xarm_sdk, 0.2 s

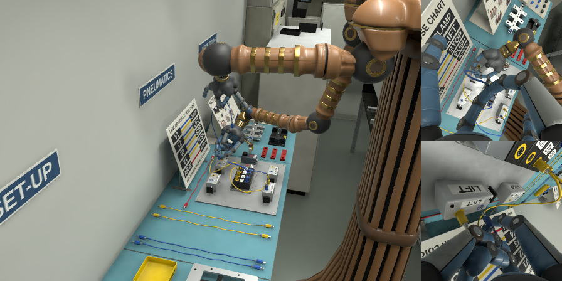R 647 -298 109, 35 72 -60, 25 55 80, 0, tips 0 29 136, 12 0 179, 0 -23 91, -15 1 180. L 625 -272 407, 0 -53 -85, -27 -82 51, 0, tips 0 6 163, 116 0 177, 0 -8 162, -127 0 172. Base. Camera 252 1447 1071, 22 -87 -44, -97 -26 2
right.set_servo_cartesian([646.6, -297.9, 109.5, 127.1, 0.8, 154.8])
right.set_gripper_position(0)
right.move_thumb(0.0, 29.0, 136.5)
right.move_index(12.3, -0.1, 178.6)
right.move_middle(0.0, -23.4, 91.0)
right.move_ring(-14.7, 0.8, 179.9)
left.set_servo_cartesian([624.8, -272.3, 407.2, 149.2, -8.0, -13.2])
left.set_gripper_position(0)
left.move_thumb(0.0, 6.3, 162.8)
left.move_index(115.8, 0.4, 176.9)
left.move_middle(-0.1, -7.6, 162.3)
left.move_ring(-127.2, -0.1, 172.3)
base.move(0.0, 0.0, 0.0)

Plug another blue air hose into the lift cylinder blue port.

right.set_servo_cartesian([646.6, -297.8, 109.5, 127.0, 0.8, 154.8])
right.move_thumb(0.0, 36.9, 118.6)
right.move_index(-3.5, 0.5, 169.1)
right.move_middle(0.0, -22.2, 102.8)
right.move_ring(3.3, -0.1, 169.1)
left.set_servo_cartesian([624.8, -272.4, 407.2, 149.2, -8.0, -13.2])
left.move_thumb(0.0, -12.6, 144.2)
left.move_index(116.1, 0.4, 177.2)
left.move_middle(0.0, 20.7, 133.1)
left.move_ring(-128.2, -0.1, 171.0)
base.move(-0.1, 0.0, 0.0)
